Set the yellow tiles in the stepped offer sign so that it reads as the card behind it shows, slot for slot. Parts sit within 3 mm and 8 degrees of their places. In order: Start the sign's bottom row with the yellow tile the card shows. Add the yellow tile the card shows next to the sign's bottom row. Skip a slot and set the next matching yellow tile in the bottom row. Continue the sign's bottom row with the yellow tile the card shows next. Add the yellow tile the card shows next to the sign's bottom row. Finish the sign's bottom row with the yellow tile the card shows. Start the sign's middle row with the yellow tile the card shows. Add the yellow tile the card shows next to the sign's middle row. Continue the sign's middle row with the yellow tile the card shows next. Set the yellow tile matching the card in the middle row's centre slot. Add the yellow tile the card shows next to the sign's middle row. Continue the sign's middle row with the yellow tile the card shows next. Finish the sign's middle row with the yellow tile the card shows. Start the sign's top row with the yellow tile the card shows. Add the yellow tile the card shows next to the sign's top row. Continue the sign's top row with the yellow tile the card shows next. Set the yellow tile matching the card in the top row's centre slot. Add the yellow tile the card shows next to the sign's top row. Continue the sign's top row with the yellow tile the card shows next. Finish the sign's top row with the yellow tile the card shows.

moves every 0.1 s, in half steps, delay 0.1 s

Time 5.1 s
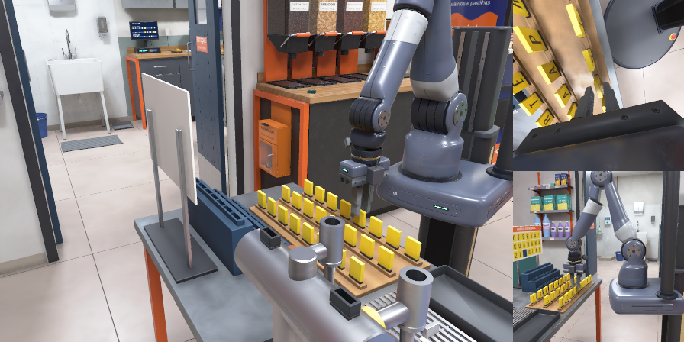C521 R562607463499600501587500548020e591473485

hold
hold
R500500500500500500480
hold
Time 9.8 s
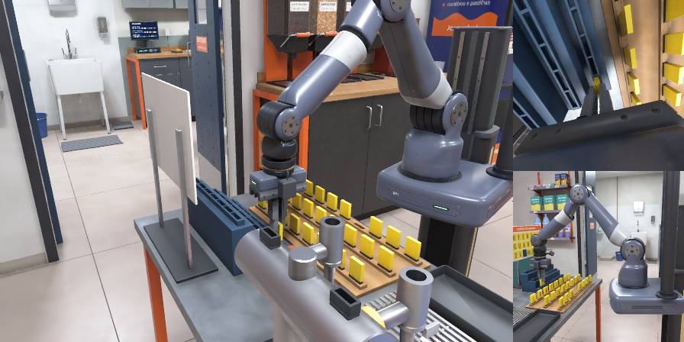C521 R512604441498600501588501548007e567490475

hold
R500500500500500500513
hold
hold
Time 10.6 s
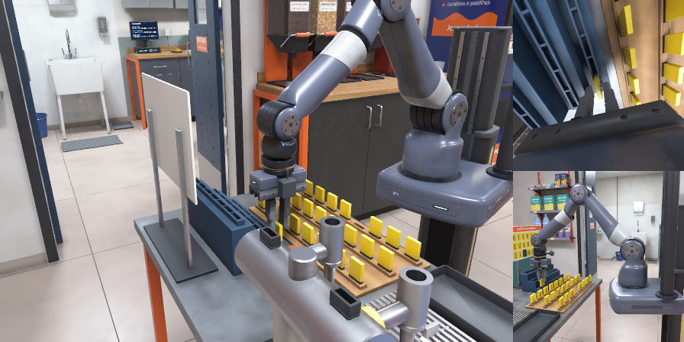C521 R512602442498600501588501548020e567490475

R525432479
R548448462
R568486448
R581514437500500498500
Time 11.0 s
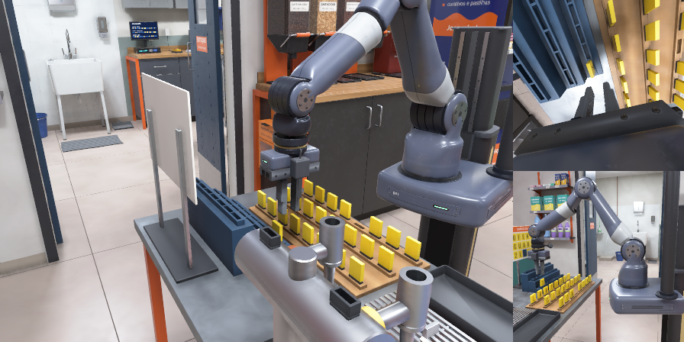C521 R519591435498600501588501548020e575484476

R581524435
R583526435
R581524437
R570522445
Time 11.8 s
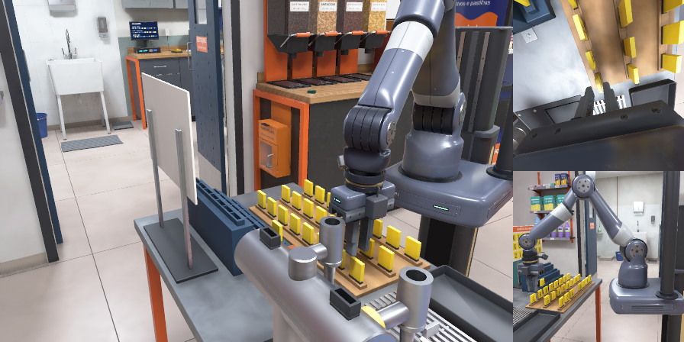C521 R547600412499600501588501548020e586485462

hold
hold
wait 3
R499498504
hold
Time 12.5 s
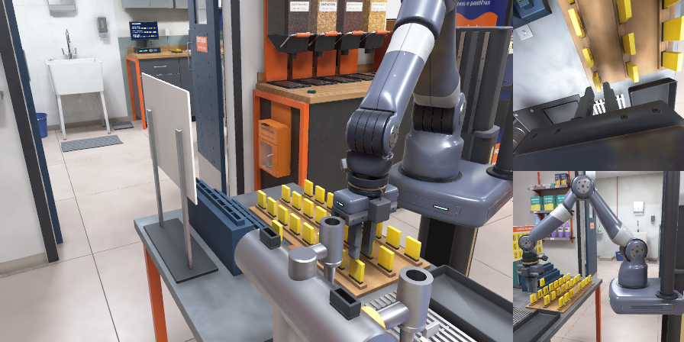C521 R548602411499600501588501548020e586486461

hold
R500500502
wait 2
R498502501
R496508501
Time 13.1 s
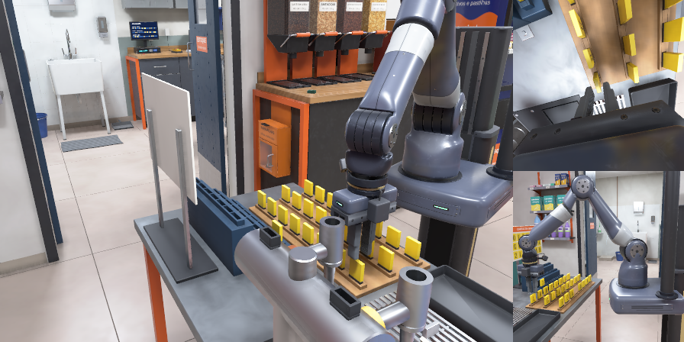C521 R548602411499600501588501548020e586486461

R498520501
R500528502
R501526502
R501520502
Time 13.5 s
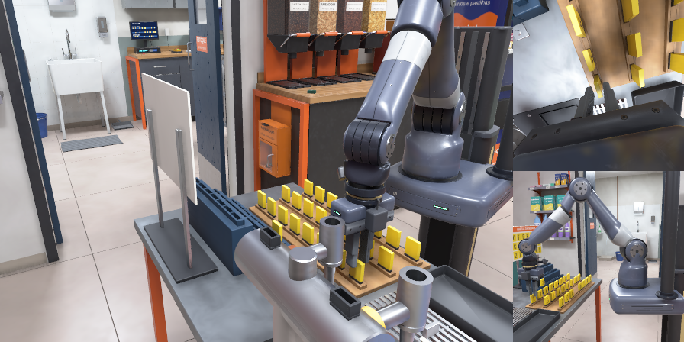C521 R547606411499600501588501548020e584488459

R501510502
R500502502
hold
hold
R500498502498500500480
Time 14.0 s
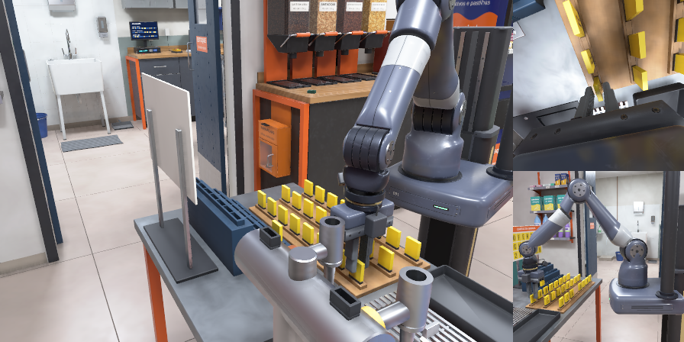C521 R547609411499600501588501548020e583490458

hold
hold
hold
hold
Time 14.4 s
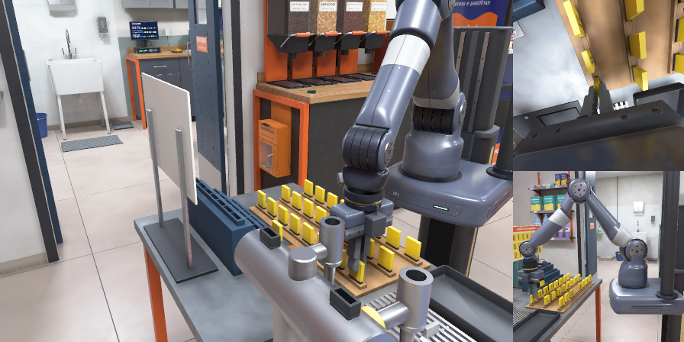C521 R547609411499600500588501548007e583489458

hold
R501474502
R500448502
R494424507
R486412515
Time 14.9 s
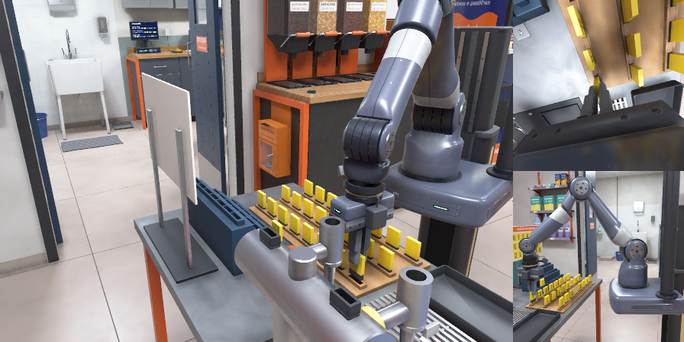C521 R547603411499600500588501548007e585487461

R465418537
R444438557
R430454570
R429466574
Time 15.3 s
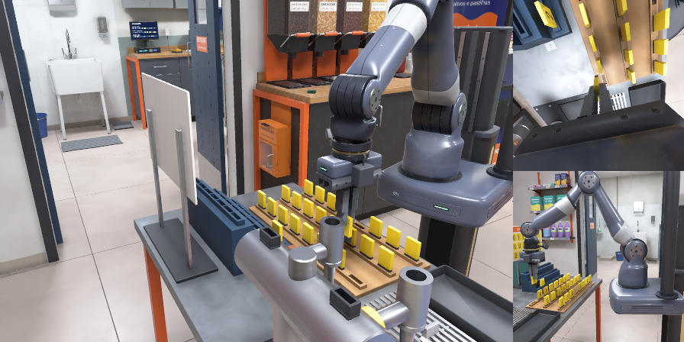C521 R540586419499600500588501548007e587480471

R425470575
R425470575
R427470575
R427474575
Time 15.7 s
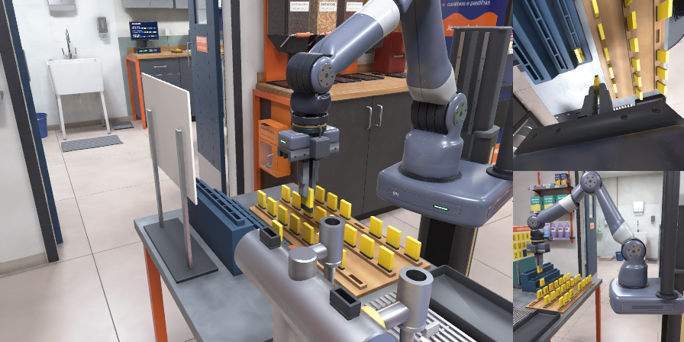C521 R524580435499600500588501548007e582478479

R431500566
R440530554
R464566531
R488588507
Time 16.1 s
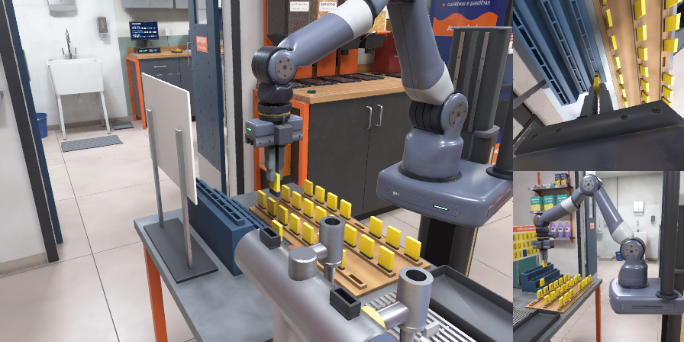C521 R509580449500600500588500548007e575481484

R501582496
R501564496
R502542499
R502520499
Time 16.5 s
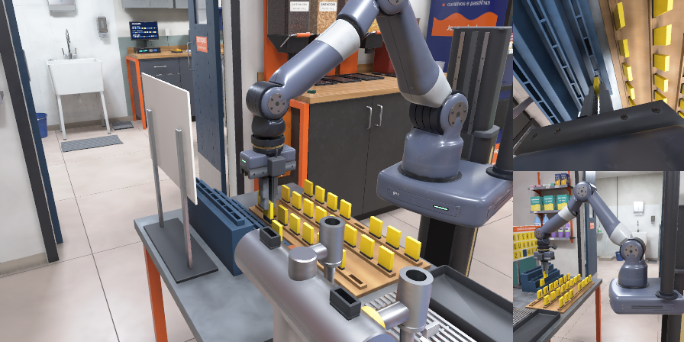C521 R507597450499600500588500548007e567487481

R500506500
hold
hold
R502498500
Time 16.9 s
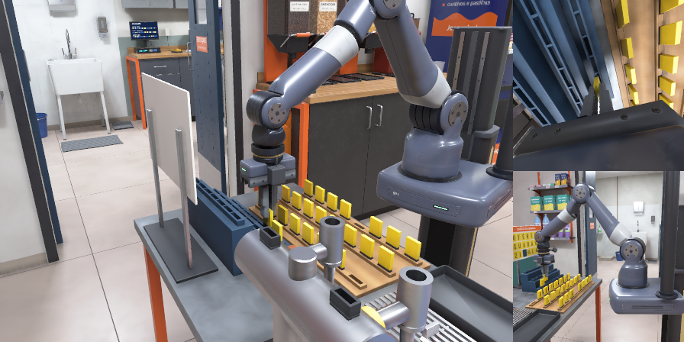C521 R507600450499600500588501548007e566488480

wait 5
R502498500
hold
hold
hold
R501504502
R501508502
R501512502
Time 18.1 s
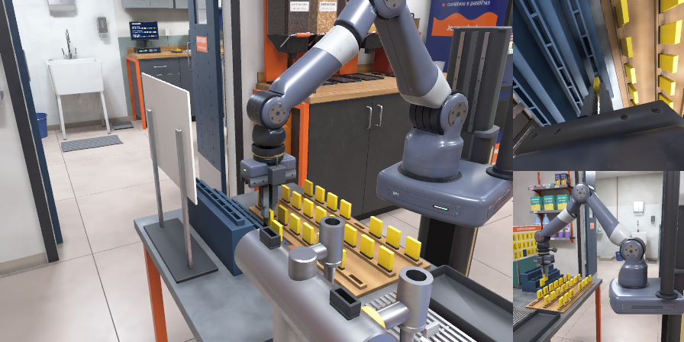C521 R507600449499600500588501548007e566489480

R501512502
R501516502
R501516502
R501510502
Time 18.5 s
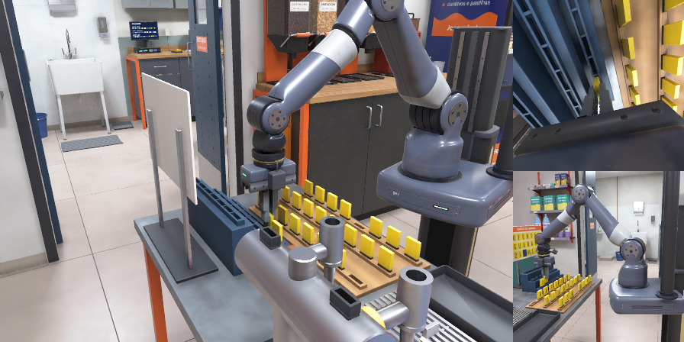C521 R507603450499600500588501548007e565490479

hold
hold
R502500500500500500513
hold
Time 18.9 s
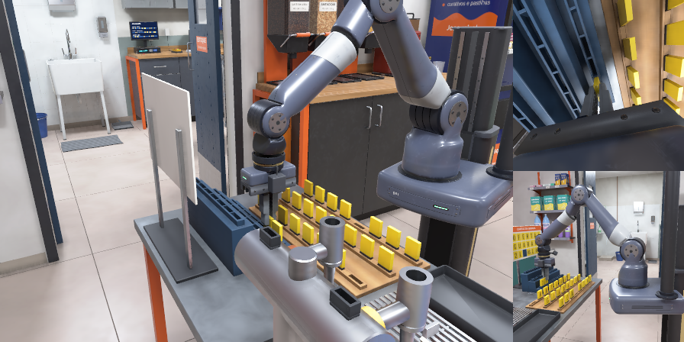C521 R507605450499600500588501548007e564490479

hold
hold
R500486502
R500462502
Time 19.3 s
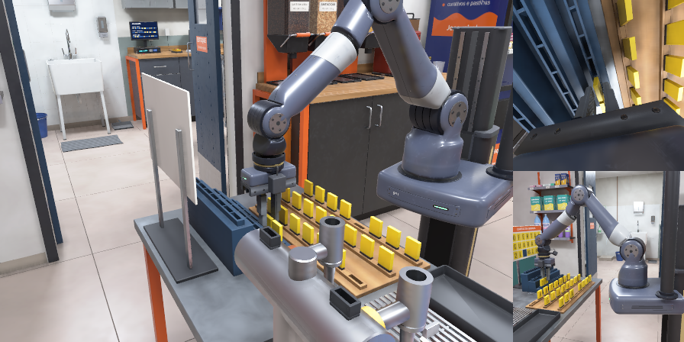C521 R507605450499600500588500548020e564490479

R503436507
R507418514
R518436537
R535478568
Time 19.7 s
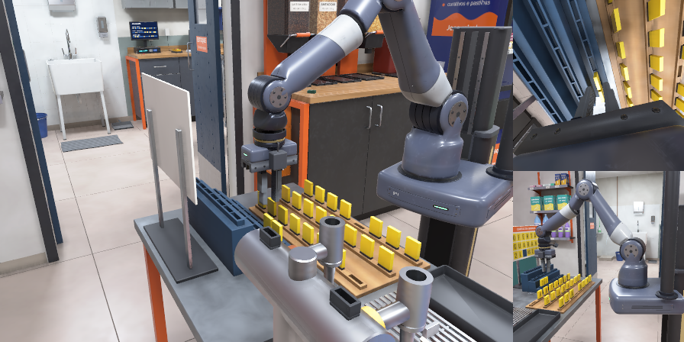C521 R508592451499600500588501548020e570485482

R545512589
R546526593
R544532594
R543534590
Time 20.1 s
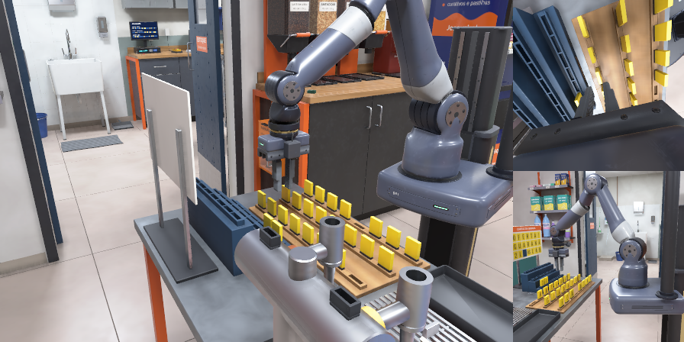C521 R518593471499600500588501548020e576478491

R539532579
R531526561
R521520542
R513514524
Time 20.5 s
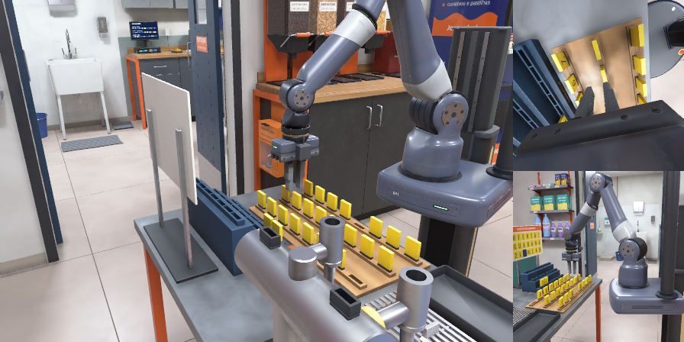C521 R525599485499600500588501548020e578476498

R506510512
hold
hold
hold
R502498500
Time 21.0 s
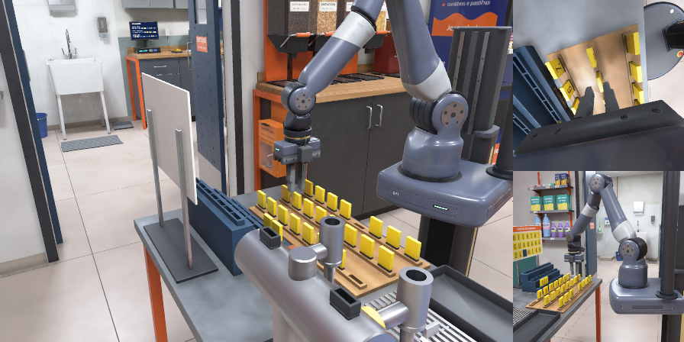C521 R526602488499600500588500548020e577476499

hold
R501500502
R503504505
R505514505
R503524503
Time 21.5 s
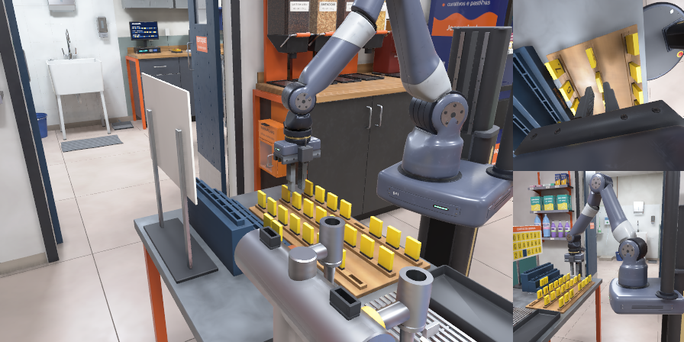C521 R527602489499600500588500548020e577476499

R504528501
R502524500
R502516500
hold
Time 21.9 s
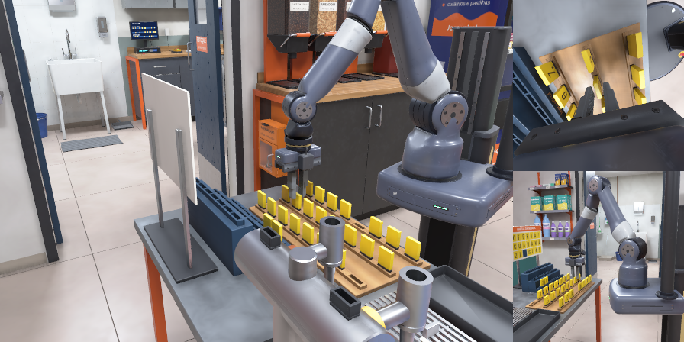C521 R527607489499600500588500548020e573479498

hold
hold
R500500500500500500480
hold
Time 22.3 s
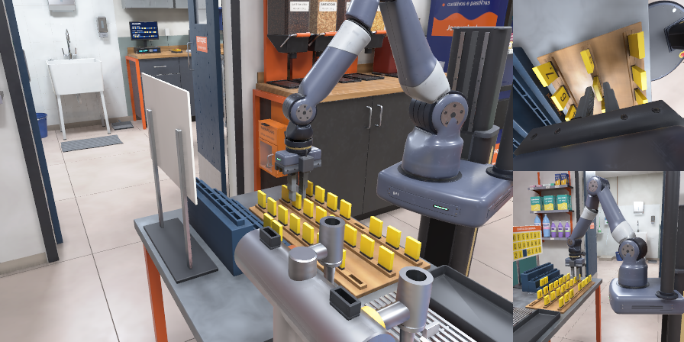C521 R527609489499600500588500548020e572479498

hold
hold
hold
hold
R500478500
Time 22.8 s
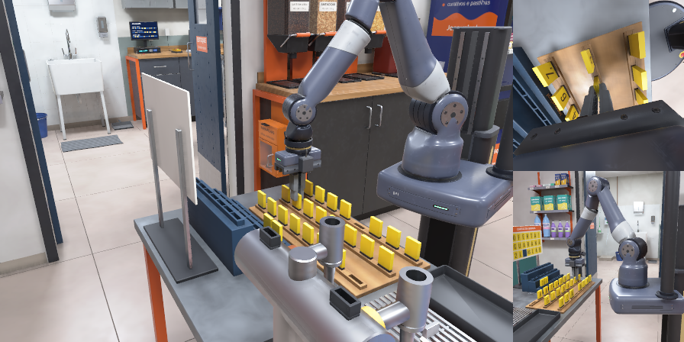C521 R527609489499600500588500548007e572479498

R498456500
R490440491
R476434480
R457450465
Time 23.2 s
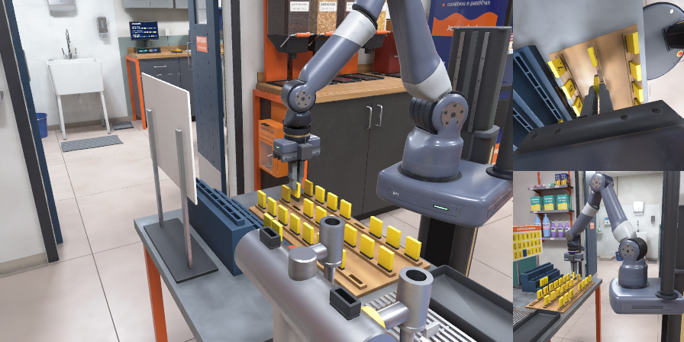C521 R526600488499600500588501548007e578476499

R440474451
R431490443
R429496442
R431504443
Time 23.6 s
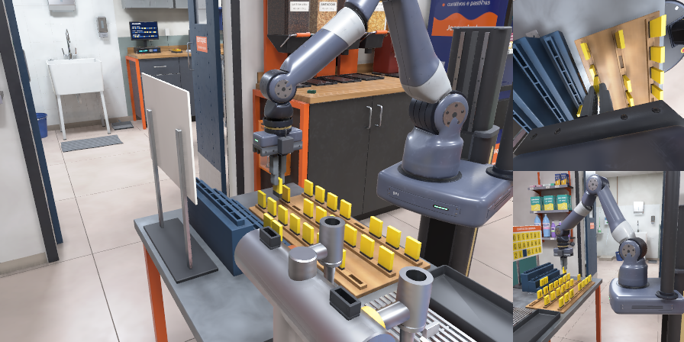C521 R512593477500600501588500548007e575478495

R439512447
R454524458
R471532473
R489526487
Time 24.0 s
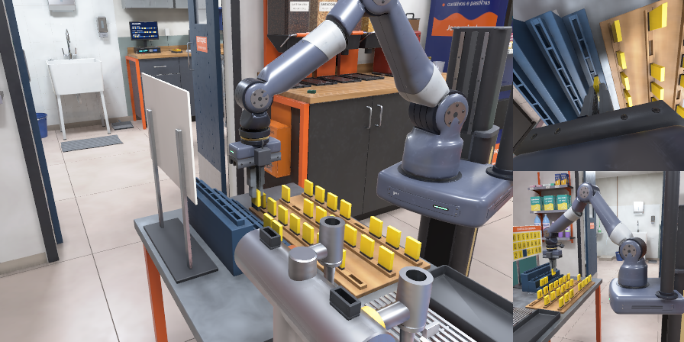C521 R500597466500600501588500548007e565486489

R497514495
R500504500
hold
hold
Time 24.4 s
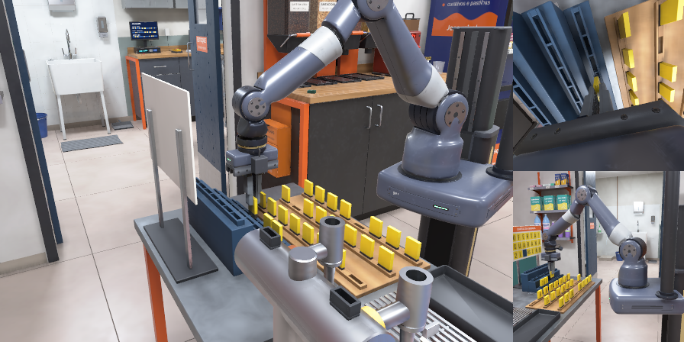C521 R499600465499600500588500548007e562489487

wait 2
R503504503
R503508503
R501512502
R502514500
R502516500
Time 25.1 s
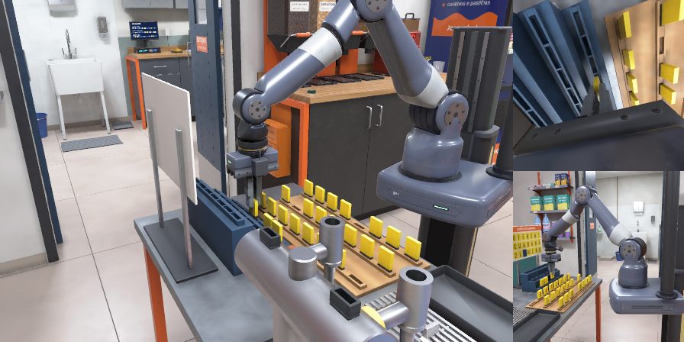C521 R499602465499600500588500548007e561490487

R502516500
hold
hold
R500502502500500500513
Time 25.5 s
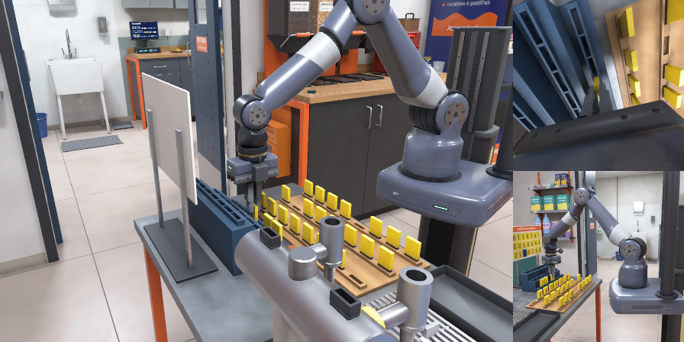C521 R499605465499600500588500548007e560491487

hold
hold
R502498500
R502494500
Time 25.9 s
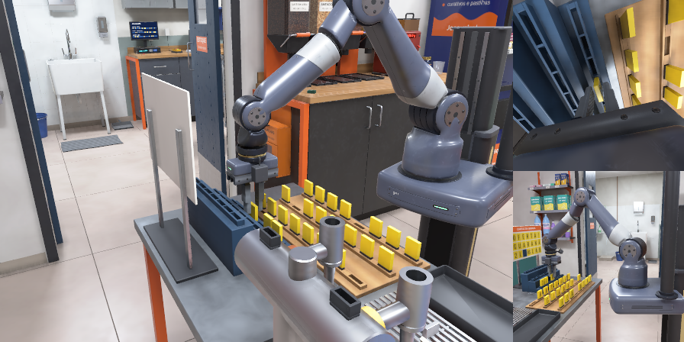C521 R499605465499600500588500548020e560491487

R502478500
R501456502
R502436509
R505430522
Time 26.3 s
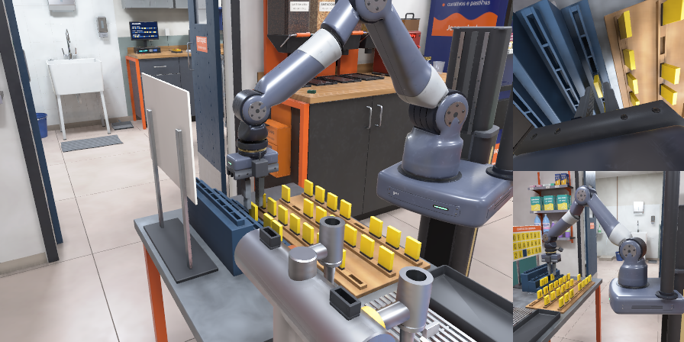C521 R499600466499600500588500548020e562489487

R511462550
R515502575
R518528582
R516536580
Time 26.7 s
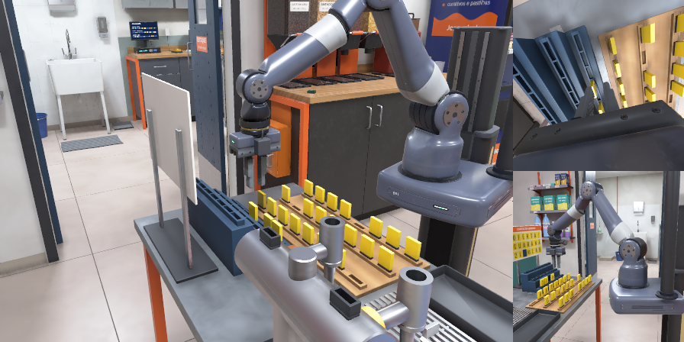C521 R501593475499600500588500548020e567484493

R514534563
R512528546
R508520529
R503512515
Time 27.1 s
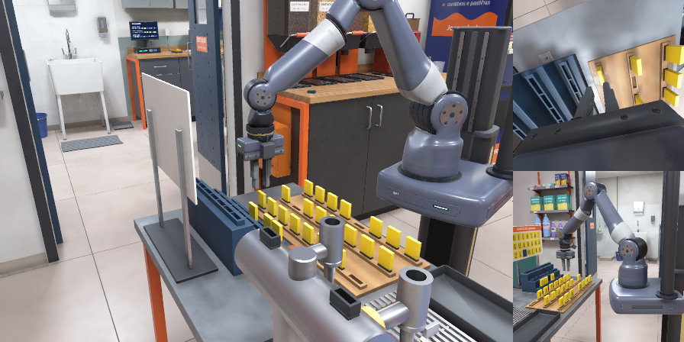C521 R504600490499600500588500548020e565484499

R501504504
hold
R502498500
hold
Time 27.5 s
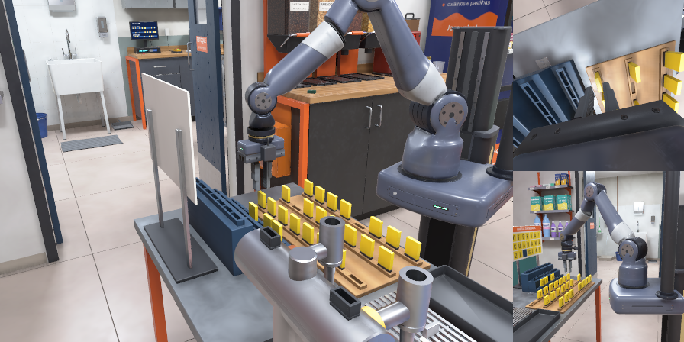C521 R504602491499600500588500548020e564484500

hold
R501518502
R501534502
R501532502
R502522500
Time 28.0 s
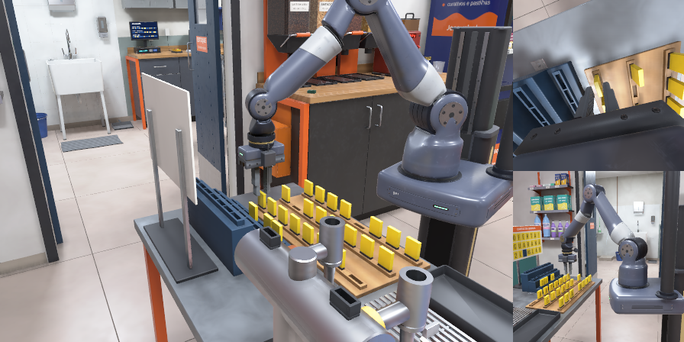C521 R504605492500600500588500548020e562486500

R502512500
hold
hold
hold
R502498500500500500480
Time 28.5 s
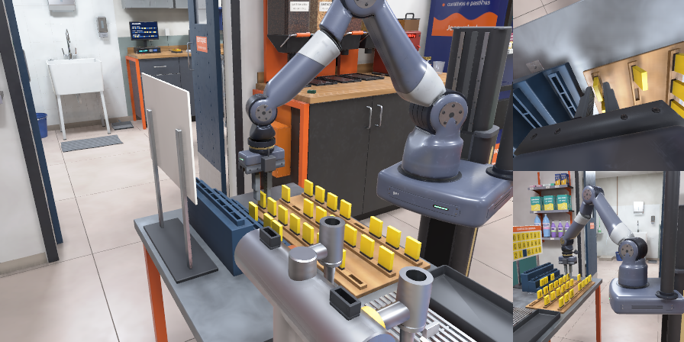C521 R504609492499600500588500548020e561487500

hold
hold
hold
hold
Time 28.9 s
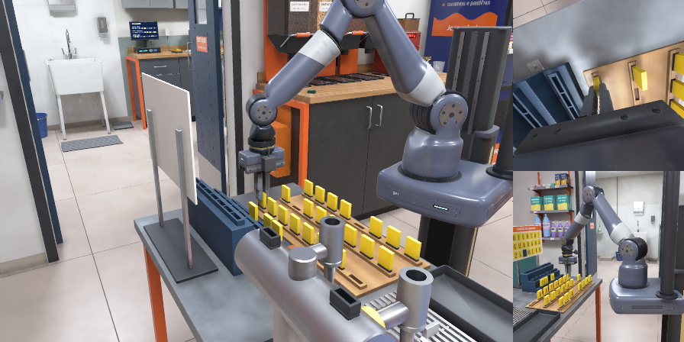C521 R504609492499600500588500548007e561487500

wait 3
R500480500
R499462498
R489458479
R476462455
R469472439
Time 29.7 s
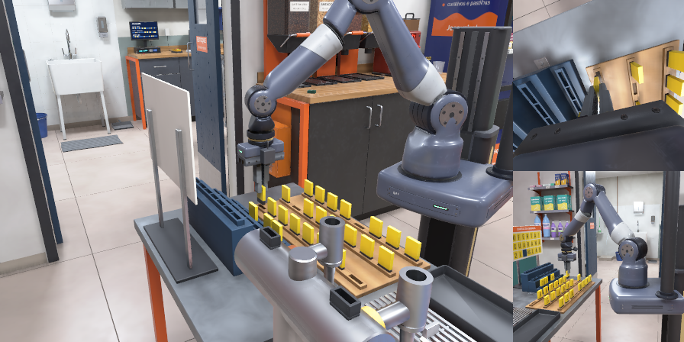C521 R504604491499600500588500548007e564485499

R466482435
R472496446
R479502458
R487506476
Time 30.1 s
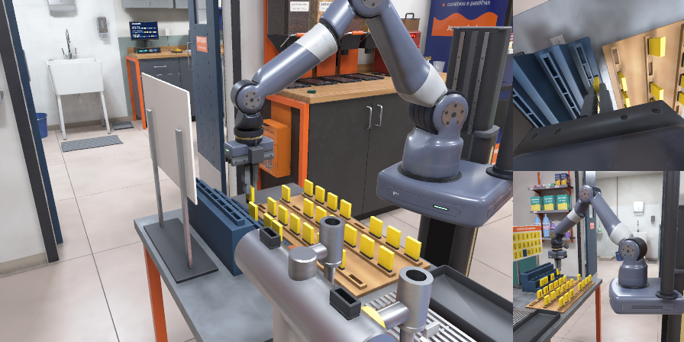C521 R496599477500600501588500548007e561488493

R496506489
R500504498
hold
hold
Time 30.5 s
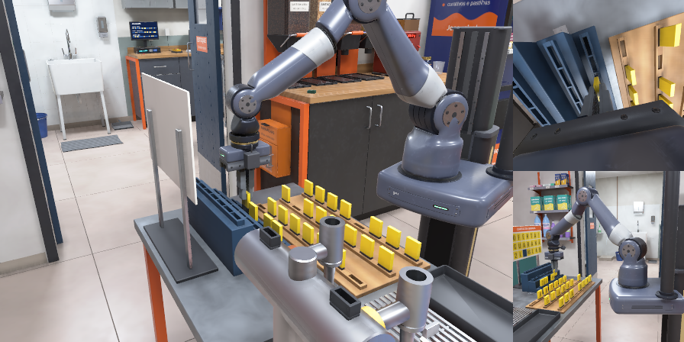C521 R494600473500600501588500548007e560490491

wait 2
R500502500
R500506500500500502500
R502510500
R502514500
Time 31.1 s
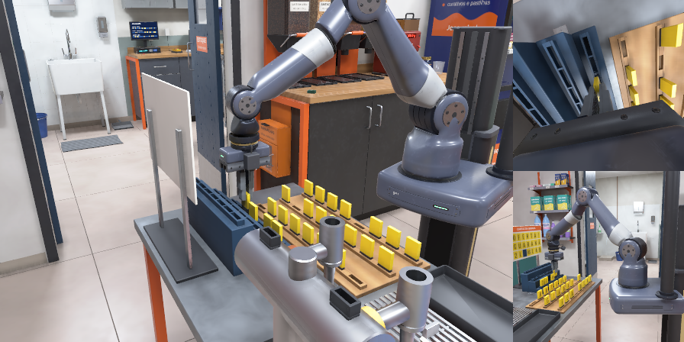C521 R494601473499600500588501548007e559490491

R500516500
R501516502
R501510502
hold
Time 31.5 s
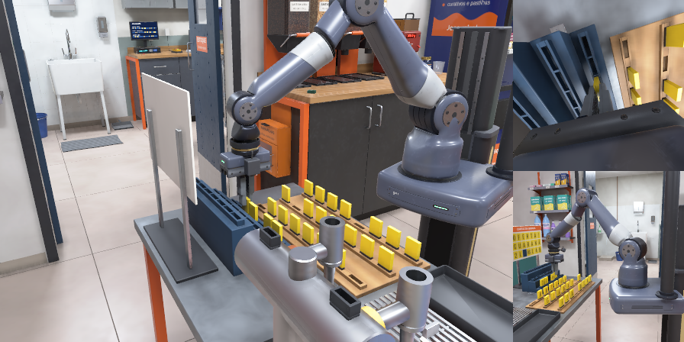C521 R494604473499600500588501548007e558492491

hold
R500500500500500500513
hold
hold
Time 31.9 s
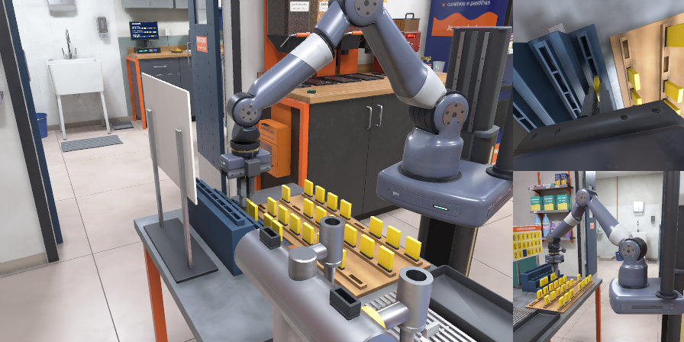C521 R494605473499600500588501548011e558492491

hold
R502488500
R502468500
R506450501
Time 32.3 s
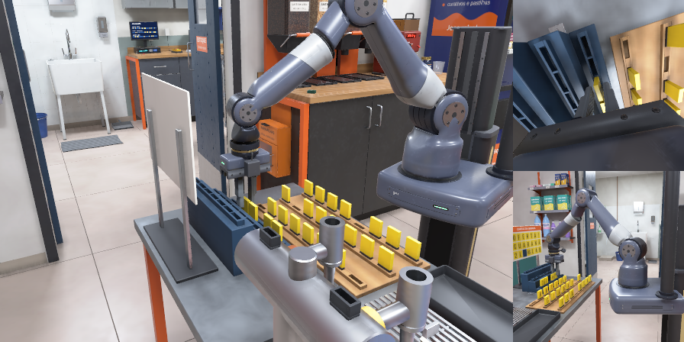C521 R494604473499600500588501548020e558492491

R513436499
R534446494
R560478489
R577508487
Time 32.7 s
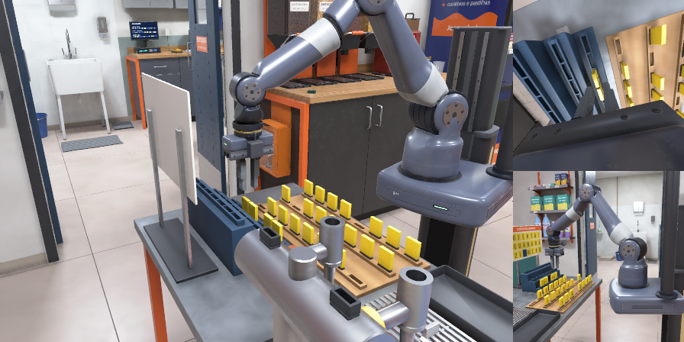C521 R498593473499600500588501548020e565485492

R575524487
R564532488
R547534492500500498500
R528528496
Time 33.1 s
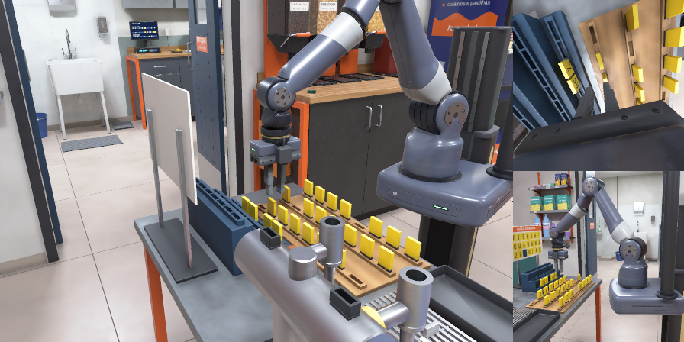C521 R513597470499600500588501548020e572481491

R513520499
R504510501
hold
hold
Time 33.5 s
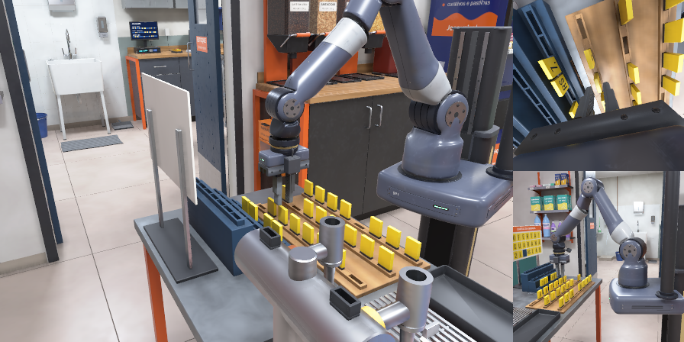C521 R517602469499600500588500548020e571481489

hold
R500518500
R500534498
R500534498
R502522500
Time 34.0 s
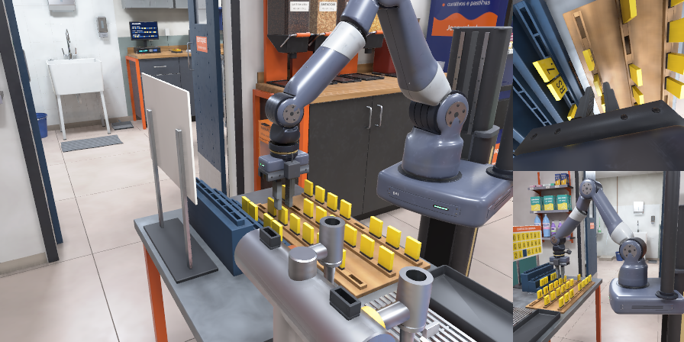C521 R517605469500600500588500548020e569483488

R501510502
hold
hold
hold
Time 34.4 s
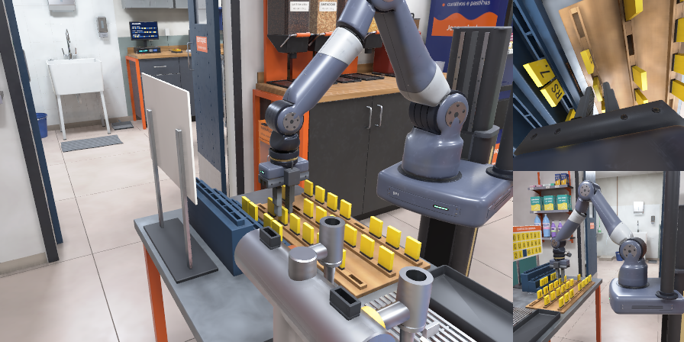C521 R517609469500600500588500548020e567485488

R500500500500500500480
hold
hold
hold
hold
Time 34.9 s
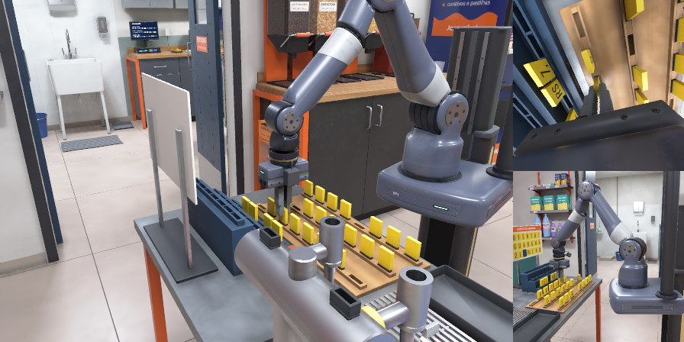C521 R517609469500600500588500548007e567485488

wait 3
R502476500
R500450502
R492428506
R481416512
